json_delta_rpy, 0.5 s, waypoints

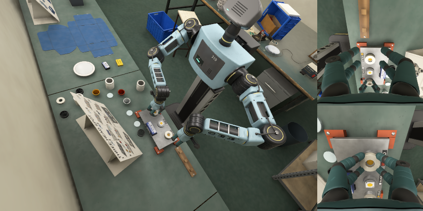R 420 36 60, 0 0 -100, -100 -1 0, 22, tips 20 -19 129, 19 20 130, -19 22 130, -19 -22 130. L 419 286 151, 0 0 -100, 100 1 0, 46, tips 19 31 131, 19 -31 131, -19 -32 131, -19 31 131. Base. Camera 801 388 944, -41 -36 -84, -85 50 19

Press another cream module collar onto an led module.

{"right": {"position": {"x": -0.7, "y": -0.6, "z": -15.4}, "rotation": {"roll": 0.0, "pitch": 0.1, "yaw": 0.0}, "grip": 0.05, "thumb": {"thumb_x": -1.2, "thumb_y": 30.1, "thumb_z": -18.1}, "index": {"index_x": 0.0, "index_y": -46.1, "index_z": -35.1}, "middle": {"middle_x": 0.0, "middle_y": -48.0, "middle_z": -36.0}, "ring": {"ring_x": 0.0, "ring_y": 48.2, "ring_z": -36.2}}, "left": {"position": {"x": -0.7, "y": -0.4, "z": 0.7}, "thumb": {"thumb_x": 0.5, "thumb_y": 0.4, "thumb_z": 0.0}, "index": {"index_x": 0.0, "index_y": -0.4, "index_z": 0.0}, "middle": {"middle_x": 0.0, "middle_y": -0.4, "middle_z": -0.1}, "ring": {"ring_x": 0.0, "ring_y": -0.1, "ring_z": 0.1}}, "base": {"forward": 0.0, "left": 0.1, "turn_left": 0.0}}
